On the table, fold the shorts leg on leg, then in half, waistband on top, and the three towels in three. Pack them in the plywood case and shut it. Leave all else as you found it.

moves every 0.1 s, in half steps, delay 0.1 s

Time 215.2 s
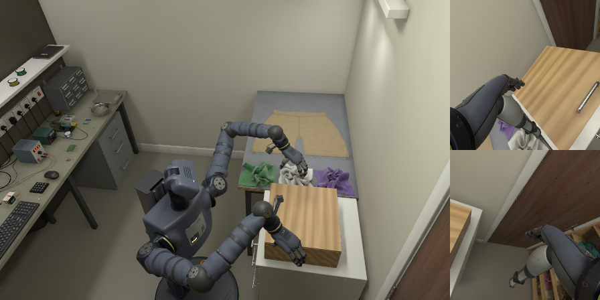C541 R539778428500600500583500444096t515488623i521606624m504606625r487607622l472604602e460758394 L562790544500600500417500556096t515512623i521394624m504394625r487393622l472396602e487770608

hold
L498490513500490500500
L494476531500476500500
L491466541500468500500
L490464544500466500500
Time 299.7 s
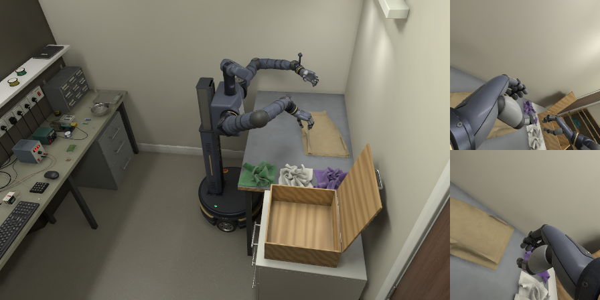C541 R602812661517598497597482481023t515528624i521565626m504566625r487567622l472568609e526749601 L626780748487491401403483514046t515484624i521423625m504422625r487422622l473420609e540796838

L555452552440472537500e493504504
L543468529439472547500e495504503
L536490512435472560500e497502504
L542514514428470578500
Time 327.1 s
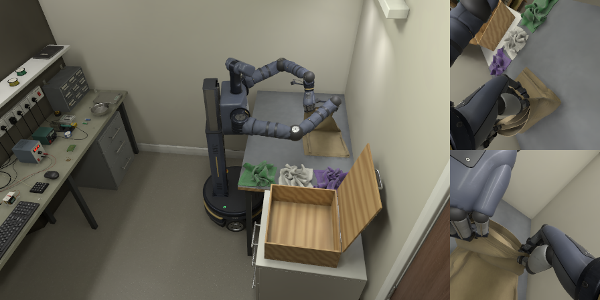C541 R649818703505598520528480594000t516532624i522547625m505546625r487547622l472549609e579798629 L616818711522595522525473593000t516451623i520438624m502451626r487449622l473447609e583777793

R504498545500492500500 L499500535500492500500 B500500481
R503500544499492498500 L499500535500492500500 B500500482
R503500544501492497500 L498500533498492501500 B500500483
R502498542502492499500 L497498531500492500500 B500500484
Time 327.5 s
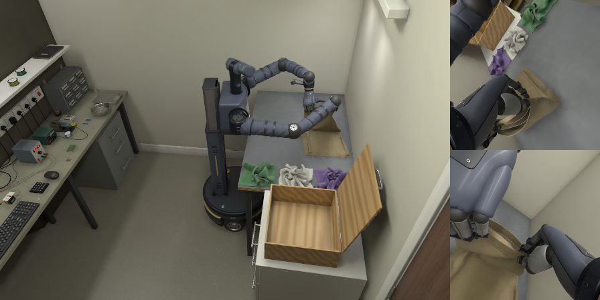C541 R649818703505598519528480594000t516532624i522547625m505546625r487547622l472549609e578797632 L616818711522595522525473593000t516451623i520438624m502451626r487449622l473447609e585777794

R502498538500492500500 L497500529501494502500e488494525 B500500485
R503498535500494500500 L499500528501494502500 B500500487
R502500533500494500500 L498498526500494500500 B500500488
R503498530499494498500 L498500526500494500500 B500500489
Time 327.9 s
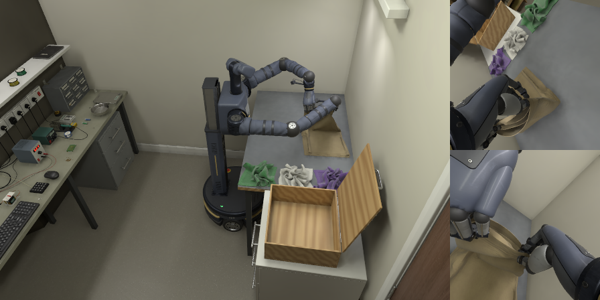C541 R649818704504598520527480594000t516532624i522547625m505546625r487547622l472549609e576796636 L616817711522595522524473593000t516451623i520438624m502451626r487449622l473447609e586777795

R501498527499496498500 L498500522 B500500491
R502498524500496500500e503488523 L497500520501496502500 B500500493
R503498521500496500500 L498500517501496502500 B500500494
R502498517 L499500514500496500500 B500500495
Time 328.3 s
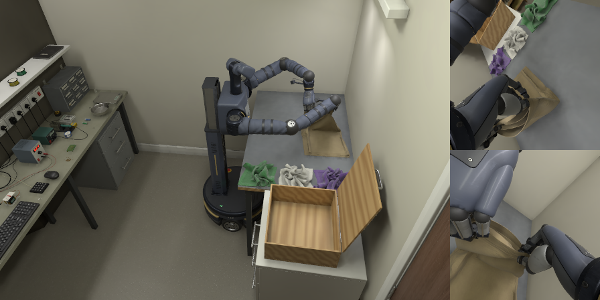C541 R649817706504598520526480594000t516532624i522547625m505546625r487547622l472549609e575794640 L616817713521595522523473593000t516451623i520438624m502451626r487449622l473447609e587777797

R500500513500498500500 L497500511 B500500497
R501498511 L498500508500498500500
R500498509502498499500 L497500506
R502498508 L497500506
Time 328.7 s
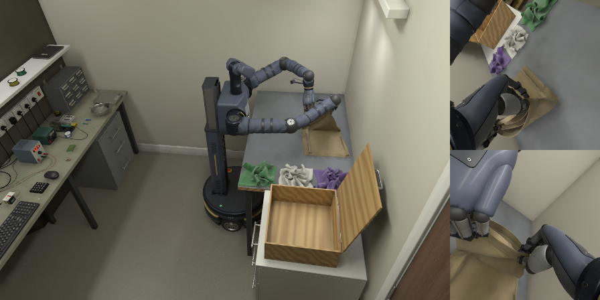C541 R649818707504598520526480594000t516532624i522547625m505546625r487547622l472549609e575794641 L616817714521595522522473594000t516451623i520438624m502451626r487449622l473447609e587778798

R500500504499498498500
R501498502 L498500501
hold
hold
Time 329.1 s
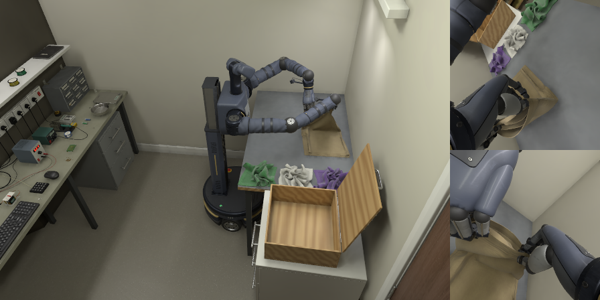C541 R649817708504598520524480595000t516532624i522547625m505546625r487547622l472549609e575794643 L616817715521595522522473594000t516451623i520438624m502451626r487449622l473447609e587778799

R500500500 L500500500
hold
R499500498 L498500496
R498500488 L495500487502500499500
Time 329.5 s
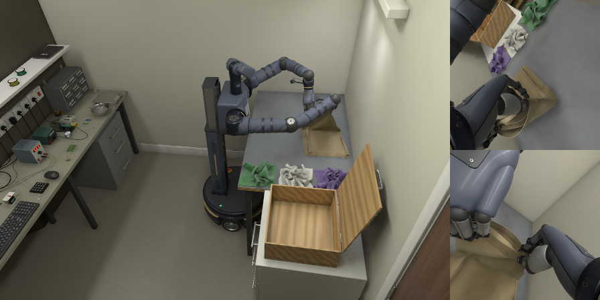C541 R649818709505598520524480595000t516532624i522547625m505546625r487547622l472549609e575794642 L616817715521595522522473594000t516451623i520438624m502451626r487449622l473447609e587778799

R496500475502498499500 L491500475504498498500
R492502461504498500500 L489502458506498499500
R491506450506498499500 L487506446507498501500
R490508444506498499500 L485510442507496501500
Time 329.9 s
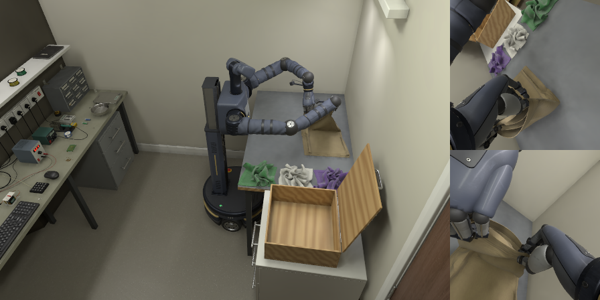C541 R648818703505598521524478595000t516532624i522547625m505546625r487547622l472549609e575796638 L614818709522594525521470593000t516451623i520438624m502451626r487449622l473447609e588777794

R490508444506498499500 L485510442508496498500
R489512447506498499500 L485512442508500498500e510486440
R489516447 L487516443506500499500e509488441
R490522444504500500500 L488520445506500499500
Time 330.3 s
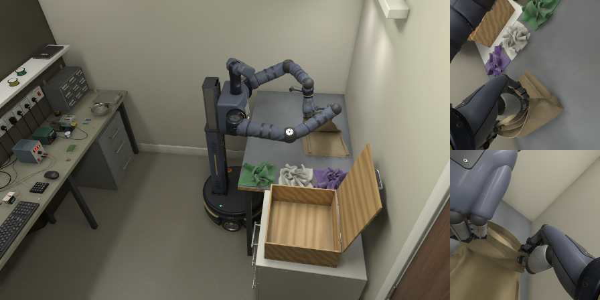C541 R645821690505596526522474594000t516532624i522548625m505546625r487547622l472549609e571802625 L612821695522592532519464591000t516451623i520438624m502451626r487449622l473447609e592774778

R491524446504500500500 L488524445506500499500
R492526447504500500500e479520461 L487528448506500499500
R491526450506500499500e480520463 L488528449506500499500
R491530450505500497500e482524467 L489530451508500498500
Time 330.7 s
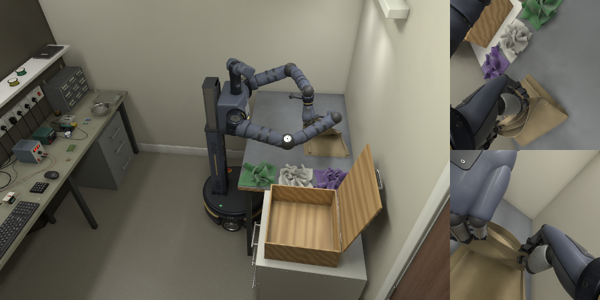C541 R644827679506595530522470593000t516532624i522548625m505546625r487547622l472549609e567807617 L610826684523591536519460590000t516451623i520438624m502451626r487449622l473447609e593775765

R492532452504500498500e480526472 L489534451508500498500
R493536454504500500500e482522476 L489538454506500499500
R493540458506498499500 L490540456505500497500
R494542460 L491542459505500497500
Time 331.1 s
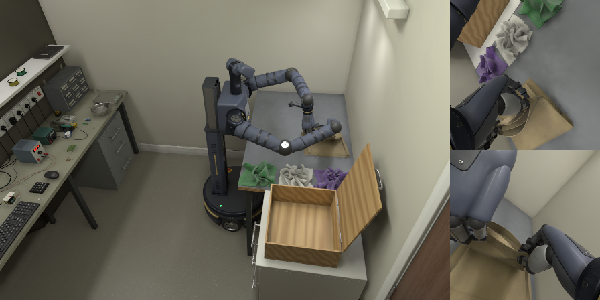C541 R642834670506594533522466592000t516532624i522548625m505546625r487547622l472549609e563812611 L608834675524588541518455587000t516451623i520438624m502451626r487449622l473447609e593777753

R495544462504500500500 L491546462506500499500
R494546464506500499500 L492546464506500499500
R494548469505500497500 L493550465508500498500
R495550471505500497500 L493550470508500498500e496550455
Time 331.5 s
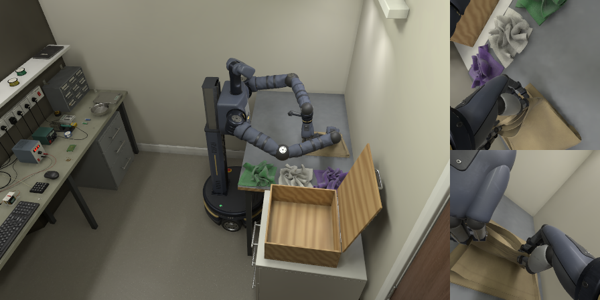C541 R641843663507593536521463591000t516532624i522548625m505546625r487547622l472549609e560817609 L607843668525586545518451585000t516451623i520438624m502451626r487449622l473447609e593781745

R497552474506500499500 L493552474508500498500e497566461
R498556480506500499500 L496556480511500499500e492562464
R500554487506500499500 L497556486514500497500e488554457
R499544489506500499500e500512504 L495546491514500497500e487548464
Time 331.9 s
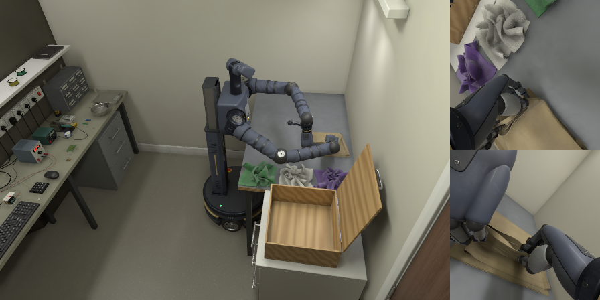C541 R640856658508591541521459589000t516532624i522548625m505546625r487547622l472549609e557824608 L606855663526581552517443580000t516451623i520438624m502451626r487449622l473447609e591795734

R500530496505500497500e497514506 L494534494510500497500e488538474
R499518498 L496520497506500499500e492526486
R501508502
hold
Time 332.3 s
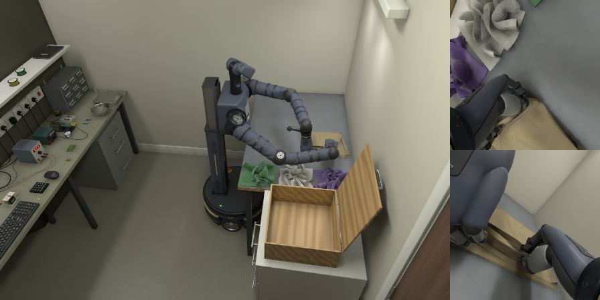C541 R640860657509590543521456588000t516533624i522548625m505546625r487547622l472549609e556826609 L606860662527578557516438577000t516451623i520438624m502451626r487449622l473447609e589801730

hold
Rt504537482
Rt502530487i497486493m500496496r500504500l499504500 Lt503477487i500512496m503507495r500497500l499497500
Rt500512496i499503499m499509500r500511501l499510501 L498500501t500500498i501504500m502495499r500494500l500494500
Rt499497500i500515500m500513500r500513500l499516500 Lt499518501i501497501m502489498r500488500l499488500
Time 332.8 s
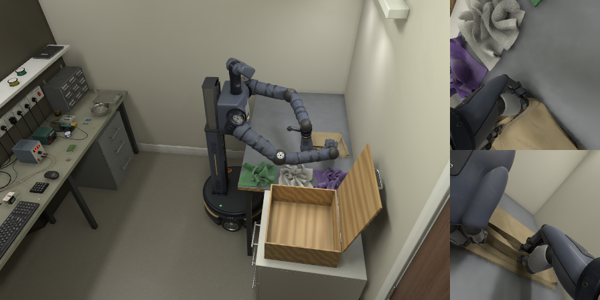C541 R640860657509590543521456588000t517534624i523549625m504548625r487550622l472551609e556826609 L606860662527578557516438577000t517451623i520438624m503450626r487447622l472445609e589801730

Rt498493501i498517500m500517501r500515500l500512500 Lt498522501i500496501m501484500r501491499l500489500
Rt498490502i498515500m500514501r500508499l501506499 Lt497522501m501485500r500492500l500492500
Rt499495501i499506500m500507500r500505500l501505500 Lt499509501m500493501l500496500
Rt500499500m500501500 Lt500501500m500499500r500497500
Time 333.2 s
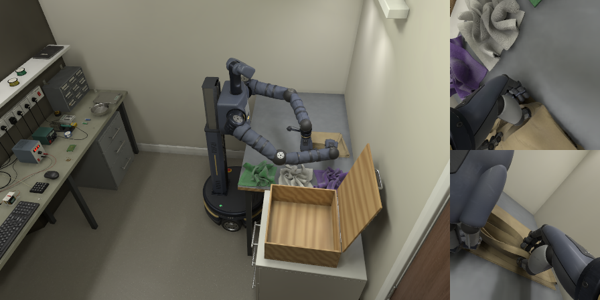C541 R640860657509590543521456588024t515527624i521567625m504566626r487565621l472565609e557826609 L606860662527578557516438577025t515473624i521434625m504433625r487435622l473433609e589801730

Ri500498500l500503500 Lt501498500
Lm500501500
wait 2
R499500494 L499498494
R497498486 L497498486
